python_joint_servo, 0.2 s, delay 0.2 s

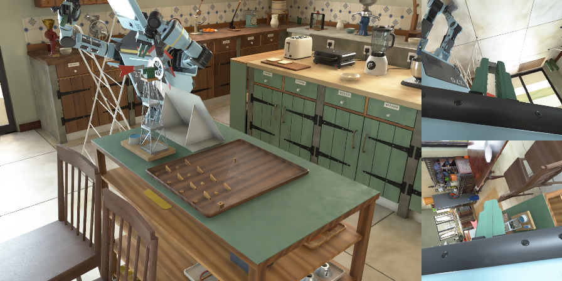R joints 137 34 -57 87 -104 83 -74, 588 -158 1412, 80 37 -47, -32 -41 -86, 0. L joints 132 50 -63 93 -53 105 105, 440 224 1261, -3 -49 -87, 70 -63 33, 12. Torso joints 426. Base. Camera 2159 1549 1692, -81 -43 -40, -47 88 -1
right.servo_j([2.397, 0.601, -0.991, 1.516, -1.812, 1.446, -1.300])
right.gripper.move(0.000)
left.servo_j([2.308, 0.876, -1.105, 1.618, -0.931, 1.837, 1.827])
left.gripper.move(0.012)
torso.move(0.426)
base.move(0.000, 0.000, 0.000)

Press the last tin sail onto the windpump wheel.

right.servo_j([2.397, 0.600, -0.992, 1.517, -1.814, 1.446, -1.299])
left.servo_j([2.308, 0.877, -1.105, 1.617, -0.929, 1.838, 1.826])
left.gripper.move(0.000)
base.move(0.078, -0.044, 0.259)
